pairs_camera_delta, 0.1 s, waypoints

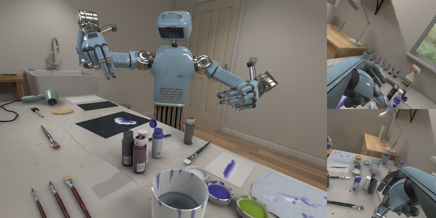R -194 -134 604, 20 87 44, 32 37 -87, 72, tips 16 45 128, 26 133 127, 6 133 127, -9 63 72, -20 60 63. L 201 -42 570, -94 21 25, 20 -26 95, 62, tips 16 -50 128, 26 -128 127, 7 -128 127, -9 -63 72, -21 -60 63. Camera 293, 7 -96 -27

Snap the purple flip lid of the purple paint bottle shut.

R: position x=+71 y=+27 z=-49 rotation rx=+1.1 ry=-12.9 rz=-5.5 grip=+1 thumb thumb_x=+0 thumb_y=+0 thumb_z=+0 index index_x=+0 index_y=+0 index_z=+0 middle middle_x=+0 middle_y=+0 middle_z=+0 ring ring_x=+0 ring_y=+0 ring_z=+0 little little_x=+1 little_y=+0 little_z=+0 | L: position x=+0 y=-1 z=+0 rotation rx=+0.0 ry=+0.1 rz=+0.1 grip=+1 thumb thumb_x=+0 thumb_y=+0 thumb_z=+0 index index_x=+0 index_y=+0 index_z=+0 middle middle_x=+0 middle_y=+0 middle_z=+0 ring ring_x=+0 ring_y=+0 ring_z=+0 little little_x=+1 little_y=+0 little_z=+0
